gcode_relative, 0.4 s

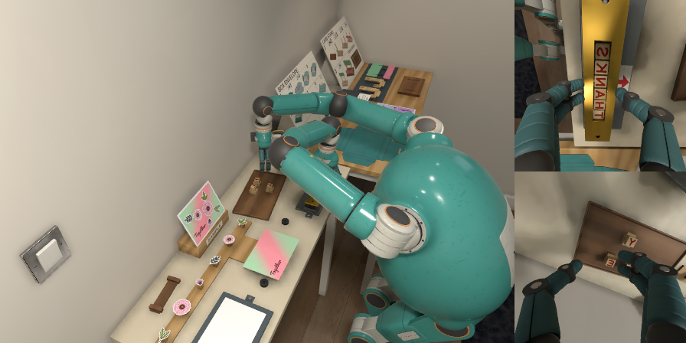R 591 -79 91, 0 2 -100, -56 83 1, 51, tips 0 -35 145, 12 33 146, -12 33 147. L 373 -120 48, 2 4 -100, 100 6 2, 43, tips 0 30 145, 12 -30 147, -12 -30 147. Base. Camera 23 935 976, 40 -67 -62, -87 -49 -3

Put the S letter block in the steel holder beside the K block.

T1 G91 G1 X0.0 Y0.0 Z0.0 A0.0 B0.0 C0.0 S51.1
T2 G91 G1 X-0.7 Y0.2 Z-5.7 A0.0 B0.0 C0.0 S27.7
